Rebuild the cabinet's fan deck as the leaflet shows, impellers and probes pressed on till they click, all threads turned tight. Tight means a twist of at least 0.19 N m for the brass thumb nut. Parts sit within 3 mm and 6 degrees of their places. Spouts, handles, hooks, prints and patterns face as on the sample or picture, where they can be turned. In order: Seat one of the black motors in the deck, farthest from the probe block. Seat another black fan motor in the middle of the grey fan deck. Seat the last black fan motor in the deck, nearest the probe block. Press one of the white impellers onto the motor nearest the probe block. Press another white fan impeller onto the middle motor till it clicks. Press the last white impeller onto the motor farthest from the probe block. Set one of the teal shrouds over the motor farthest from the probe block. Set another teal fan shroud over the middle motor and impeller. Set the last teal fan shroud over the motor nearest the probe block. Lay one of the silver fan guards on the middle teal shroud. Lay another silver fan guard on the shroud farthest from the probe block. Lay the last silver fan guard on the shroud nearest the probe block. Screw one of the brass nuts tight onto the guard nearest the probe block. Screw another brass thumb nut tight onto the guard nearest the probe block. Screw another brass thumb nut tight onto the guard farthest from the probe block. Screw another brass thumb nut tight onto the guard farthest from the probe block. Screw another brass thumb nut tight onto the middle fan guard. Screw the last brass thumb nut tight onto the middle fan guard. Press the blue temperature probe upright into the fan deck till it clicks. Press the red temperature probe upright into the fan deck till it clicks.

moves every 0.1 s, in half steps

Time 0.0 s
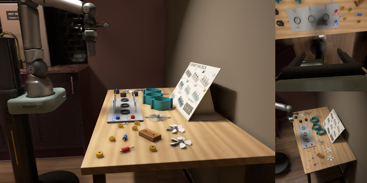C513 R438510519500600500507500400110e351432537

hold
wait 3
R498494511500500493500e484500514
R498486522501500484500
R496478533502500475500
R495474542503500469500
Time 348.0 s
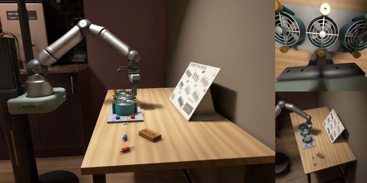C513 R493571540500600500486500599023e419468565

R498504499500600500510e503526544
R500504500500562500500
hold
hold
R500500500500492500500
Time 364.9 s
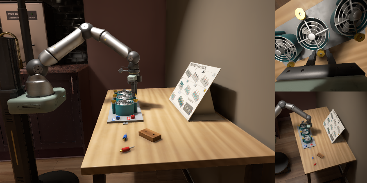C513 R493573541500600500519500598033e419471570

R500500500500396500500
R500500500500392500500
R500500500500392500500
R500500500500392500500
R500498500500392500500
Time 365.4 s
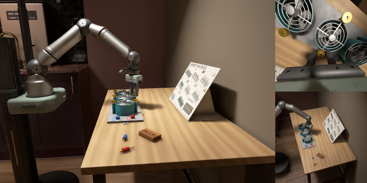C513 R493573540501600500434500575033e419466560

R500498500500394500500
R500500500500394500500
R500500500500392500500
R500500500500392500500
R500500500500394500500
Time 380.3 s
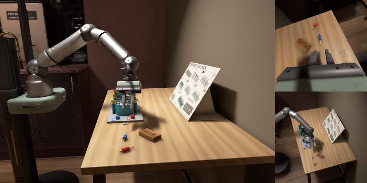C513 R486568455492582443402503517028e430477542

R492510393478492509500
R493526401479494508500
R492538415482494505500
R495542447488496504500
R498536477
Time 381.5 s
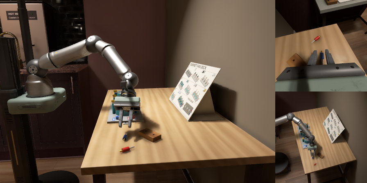C513 R485578433491571430401499512028e438493534

R500514500
R500528500
R499540502498502499500
R499542502
R499536502
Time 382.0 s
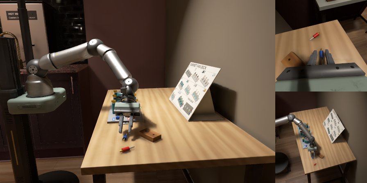C513 R484585434490571430401500513028e440499535

R500526500
R500516500
R500508500
hold
hold
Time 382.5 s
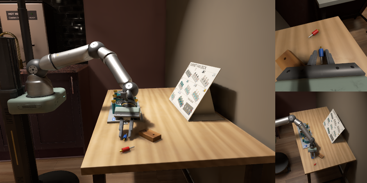C513 R484590434490571430401500513028e441502535

R500500500500500500472
hold
hold
hold
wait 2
R498480506507500500500
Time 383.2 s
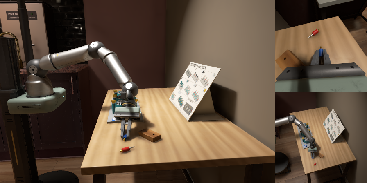C513 R484590434490571431401499513013e441502535

R497462517516500501500
R488466537535500501500
R484482559554498501500
R483488568563496502500
R483494572566494501500
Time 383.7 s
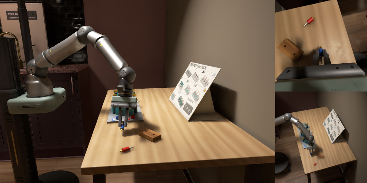C513 R481583448491593465401494510013e431482521

R484496575567494499500
R482494574565494498500
R484492575565494498500
R485490573566494497500
R483488572566494497500
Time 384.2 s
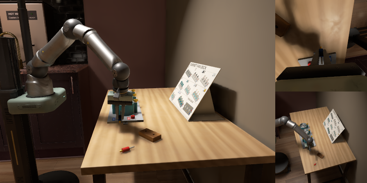C513 R476581468493597524400493499013e420475501

R483488572566494497500
R484488570565496494500
R485488566561496493500
R486498548545498495500
R494508529530498498500
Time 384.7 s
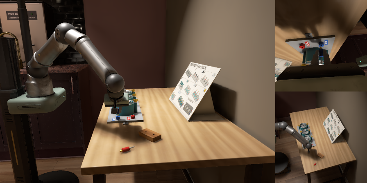C513 R472579484495573568400500493013e416482487

R496510514
R498508506504500500500
hold
hold
R499500497
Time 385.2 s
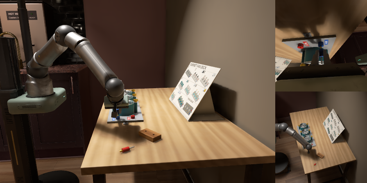C513 R472580485495570571400500493013e416484485

hold
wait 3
R500502500
R498504499498500499500
R498506499
R500508500
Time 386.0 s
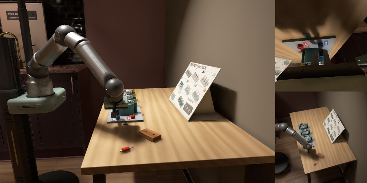C513 R472581485495571570400501493013e416484485

R500512500
R500514500
R501514498
R500500500500500500500
hold
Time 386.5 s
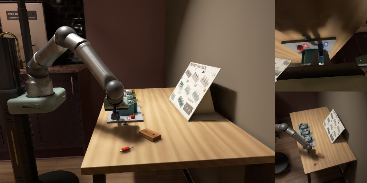C513 R472582485495570571400501493013e416486484

hold
hold
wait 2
R501506498
R501514498
R501522498
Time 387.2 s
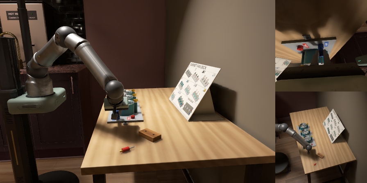C513 R472582485495570571400501493013e416486484

R500526500
R500522500496502500500
hold
hold
R500510500
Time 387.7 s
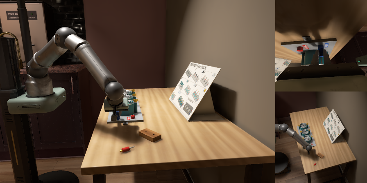C513 R472583485496570572400501493013e417487484

R500502500
R500500500
R501500498498500499513
hold
hold
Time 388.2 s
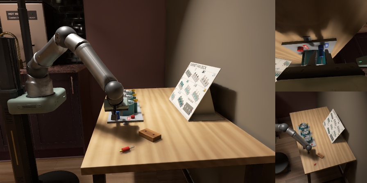C513 R472583485496571571400501493026e416486484

hold
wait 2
R499476497499500502500
R501456487495504504500
R510456454487516509500
R517468421482528514500
